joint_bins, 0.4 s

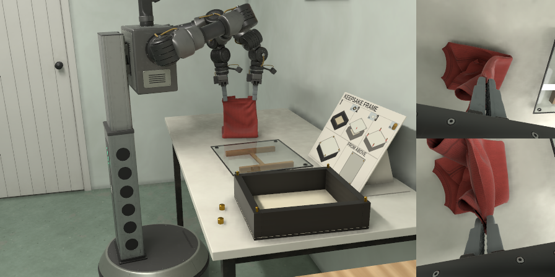R joints 108 -5 -110 112 -70 8 45, 405 -10 181, 6 -9 -99, -33 -94 6, 6. L joints 105 -14 -121 65 -63 34 -27, 539 -57 181, -10 -3 -99, -33 -94 6, 4. Torso joints 769. Base. Camera -316 -2021 639, 28 91 -29, 95 -31 -4

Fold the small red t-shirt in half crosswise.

114 108 118 96 128 126 117 17 116 143 124 135 137 117 121 5 128 128 128 128
